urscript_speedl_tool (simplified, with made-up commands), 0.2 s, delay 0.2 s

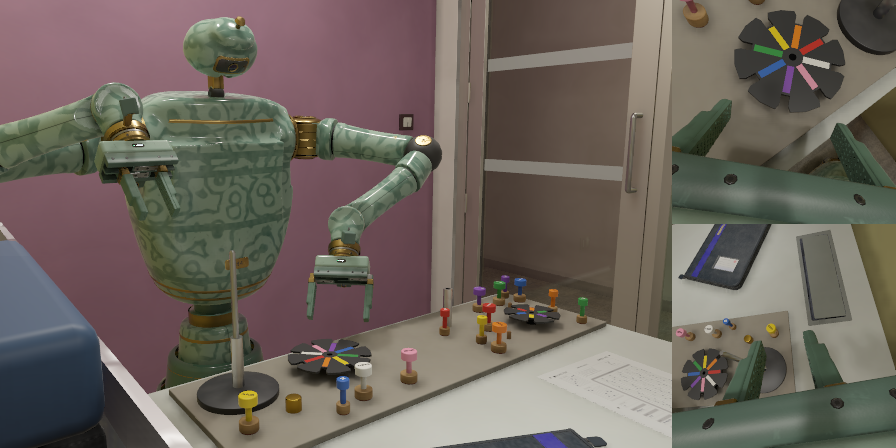R -268 124 835, 46 71 -54, -76 -1 -65, 40. L 0 379 1084, -10 77 -64, -99 0 16, 103. Base. Camera 458, 0 18 98, 100 1 0

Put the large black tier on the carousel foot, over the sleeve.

right: speedl(in_tool([0.000, 0.000, 0.000, 0.00, 0.00, 0.00]), a=5)
right: rq_move(163)
left: speedl(in_tool([0.000, 0.000, 0.111, 0.00, 0.00, 0.00]), a=5)
left: rq_move(17)
set_base([0.000, 0.000, 0.00])
